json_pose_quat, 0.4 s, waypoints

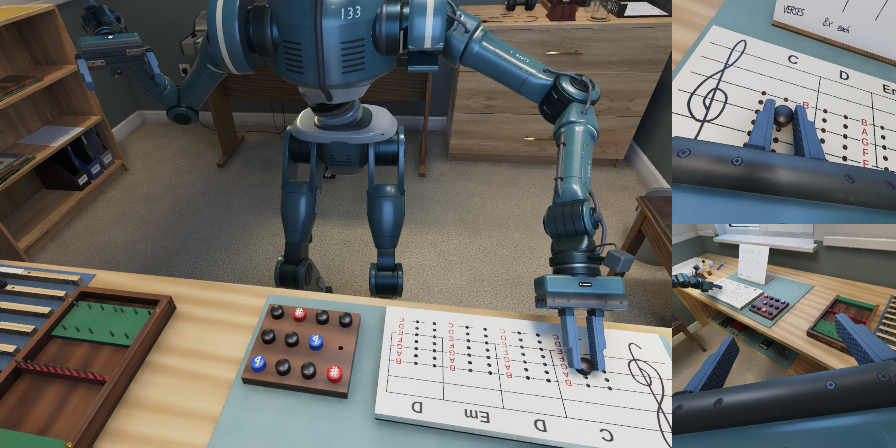R 294 -360 1099, 75 59 -31, 64 -76 10, 110. L 625 456 806, 81 5 -58, 6 -100 0, 21. Base. Camera 1001 184 1349, -76 -16 -63, -16 99 -6
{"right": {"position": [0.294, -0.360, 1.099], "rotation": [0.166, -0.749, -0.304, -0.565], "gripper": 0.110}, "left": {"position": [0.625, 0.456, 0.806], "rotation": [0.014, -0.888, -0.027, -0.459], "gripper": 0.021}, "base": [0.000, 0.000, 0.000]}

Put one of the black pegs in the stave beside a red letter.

{"left": {"position": [0.624, 0.456, 0.808], "rotation": [0.009, -0.888, -0.027, -0.460], "gripper": 0.031}}
